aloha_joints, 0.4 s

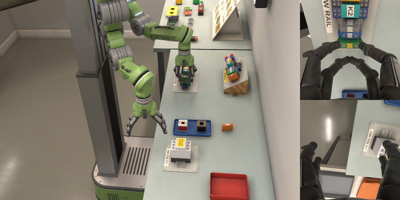R joints 62 -41 90 63 121 147 48, 241 -494 145, 0 0 -100, 98 19 0, 126, tips 18 -74 147, 18 74 147, -18 74 147, -18 -74 147. L joints -39 -31 70 66 48 -133 -92, 358 -21 70, 1 0 -100, 100 1 1, 31, tips 18 23 146, 18 -24 146, -18 -5 146, -18 4 145. Torso joints 791. Base. Camera 487 -1551 1142, -16 77 -62, 99 15 -7
[-0.672, -0.547, 1.230, 1.155, 0.842, -2.313, -1.611, 0.25, 0.018, 0.023, 0.146, 0.018, -0.024, 0.146, -0.018, -0.005, 0.146, -0.018, 0.004, 0.145, 1.075, -0.718, 1.568, 1.103, 2.112, 2.557, 0.846, 1.00, 0.018, -0.074, 0.147, 0.018, 0.074, 0.147, -0.018, 0.074, 0.147, -0.018, -0.074, 0.147, 0.791, 0.000, 0.000, 0.000]

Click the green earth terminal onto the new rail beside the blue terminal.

[-0.665, -0.539, 1.174, 1.168, 0.802, -2.252, -1.657, 0.13, 0.018, -0.007, 0.132, 0.018, 0.018, 0.123, -0.018, 0.035, 0.115, -0.018, -0.035, 0.115, 1.075, -0.719, 1.569, 1.104, 2.112, 2.558, 0.847, 1.00, 0.018, -0.074, 0.147, 0.018, 0.074, 0.147, -0.018, 0.074, 0.147, -0.018, -0.074, 0.147, 0.791, 0.000, 0.000, 0.000]
